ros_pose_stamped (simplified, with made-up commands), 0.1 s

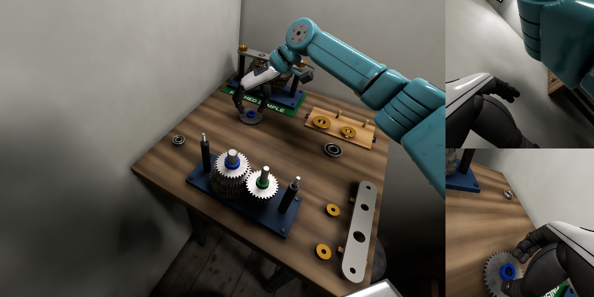R 630 -239 36, 0 0 -100, 31 95 0, 38, tips 15 20 124, 23 73 125, 6 74 126. L 151 360 206, 42 -23 -88, -77 42 -48, 96, tips 15 12 123, 21 -106 124, 4 -106 125. Base. Head -16 50. Camera 178 -21 432, 62 -18 -76, -27 -96 0
right_pose: {position: {x: 0.6298, y: -0.2387, z: 0.0361}, orientation: {x: -0.155, y: -0.988, z: -0.001, w: 0.002}}
right_gripper: {position: 0.0385}
right_thumb: {thumb_x: 0.0151, thumb_y: 0.0200, thumb_z: 0.1245}
right_index: {index_x: 0.0235, index_y: 0.0734, index_z: 0.1255}
right_middle: {middle_x: 0.0062, middle_y: 0.0736, middle_z: 0.1255}
left_pose: {position: {x: 0.1512, y: 0.3605, z: 0.2057}, orientation: {x: -0.493, y: 0.834, z: -0.213, w: 0.127}}
left_gripper: {position: 0.0960}
left_thumb: {thumb_x: 0.0151, thumb_y: 0.0120, thumb_z: 0.1231}
left_index: {index_x: 0.0212, index_y: -0.1057, index_z: 0.1242}
left_middle: {middle_x: 0.0041, middle_y: -0.1062, middle_z: 0.1253}
base: {forward: 0.0000, left: 0.0000, turn_left: 0.000}
head: {pan: -0.278, tilt: 0.868}

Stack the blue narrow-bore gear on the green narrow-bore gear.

right_pose: {position: {x: 0.6298, y: -0.2387, z: 0.0321}, orientation: {x: -0.156, y: -0.988, z: -0.001, w: 0.001}}
right_gripper: {position: 0.0347}
right_thumb: {thumb_x: 0.0151, thumb_y: 0.0230, thumb_z: 0.1245}
right_index: {index_x: 0.0235, index_y: 0.0704, index_z: 0.1255}
right_middle: {middle_x: 0.0062, middle_y: 0.0706, middle_z: 0.1255}
base: {forward: -0.0001, left: -0.0001, turn_left: 0.000}
